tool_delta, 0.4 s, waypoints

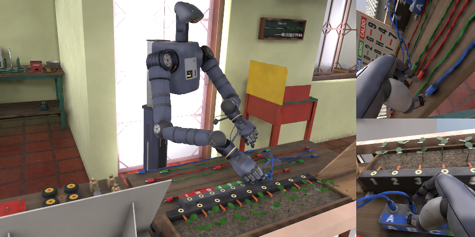R 349 557 979, 69 70 18, 28 -4 -96, 15, tips 16 26 124, 15 68 125, 6 44 74, -9 40 66, -21 39 59. L 385 564 1302, 46 88 11, -35 7 93, 15, tips 15 -26 124, 15 -67 125, 6 -43 75, -10 -40 66, -21 -39 60. Base. Camera 611, 1 32 95, 100 -4 0

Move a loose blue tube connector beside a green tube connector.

R500500500500500500501t500500500i500500500m500500500r500500500l500500500 L518504536498500496500t500500500i500500500m500500500r500500499l500500500 B500500500
